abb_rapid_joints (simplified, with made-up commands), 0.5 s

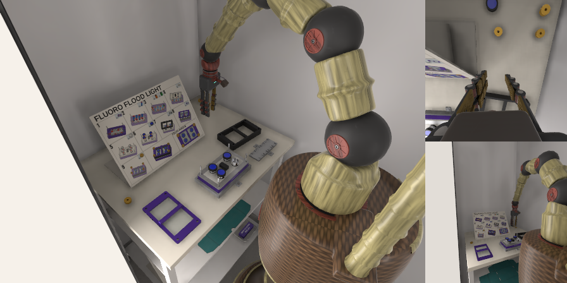R joints 38 37 26 74 2 41 -25, 564 -413 101, 3 0 -100, -25 -97 -1, 45. Torso joints 342. Base. Camera 166 514 775, 29 -70 -66, -93 -38 0
MoveAbsJ [38.3,36.6,26.3,74.4,1.8,41.0,-25.2], v10, fine, tool0;
g_MoveTo 45.5;
Set_torso [342.0];
Set_base [0.0,0.0,0.0];

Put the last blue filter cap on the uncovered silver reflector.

MoveAbsJ [35.5,56.0,17.1,51.9,4.3,49.2,-30.9], v300, fine, tool0;
